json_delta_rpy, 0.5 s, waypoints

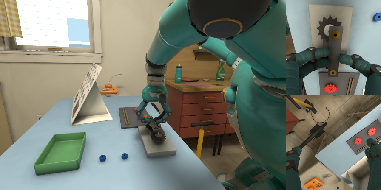R 478 -167 341, 0 0 -100, 0 100 0, 126, tips 0 -75 146, 12 74 147, -12 74 147. L 419 260 79, 1 0 -100, 81 59 1, 16, tips 0 18 130, 12 -15 131, -12 -15 130. Base. Camera 253 725 318, 40 -88 -26, -91 -42 3

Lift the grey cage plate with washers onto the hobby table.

{"right": {"position": {"x": 0.3, "y": 0.0, "z": -0.3}}, "left": {"position": {"x": 81.2, "y": 31.6, "z": 2.6}, "rotation": {"roll": 0.0, "pitch": 0.1, "yaw": -0.1}, "grip": 0.01, "thumb": {"thumb_x": 0.0, "thumb_y": -3.0, "thumb_z": -1.4}, "index": {"index_x": 0.0, "index_y": 2.7, "index_z": -1.1}, "middle": {"middle_x": 0.0, "middle_y": 1.8, "middle_z": -0.9}}, "base": {"forward": -0.1, "left": 0.0, "turn_left": 0.0}}
